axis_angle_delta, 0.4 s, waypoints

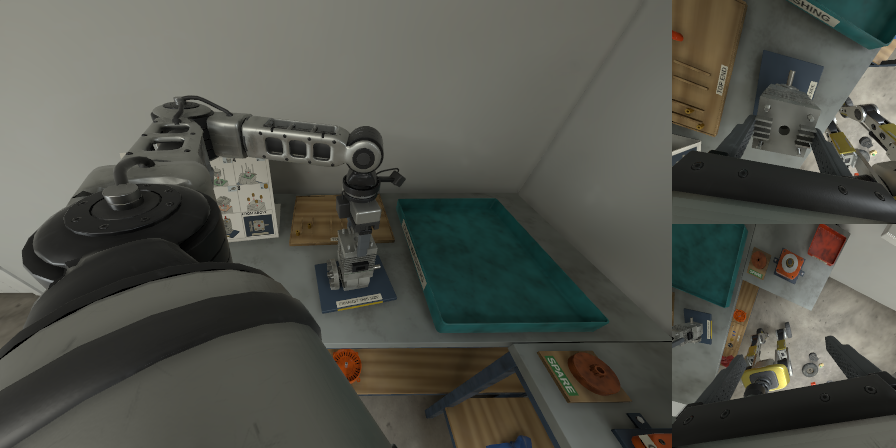R 346 -208 541, 0 0 -100, 0 -100 0, 110. L 344 325 185, 0 0 -100, -42 -91 -1, 74. Base. Head 53 42. Camera 90 67 550, 45 59 -67, 80 -60 0

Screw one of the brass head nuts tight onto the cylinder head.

right position: 0.0 0.0 0.0
left position: 0.0 0.0 0.3; rotation: 0.69 -0.04 0.73 0.1; gripper: 8.5
base: 0.0 0.0 0.0
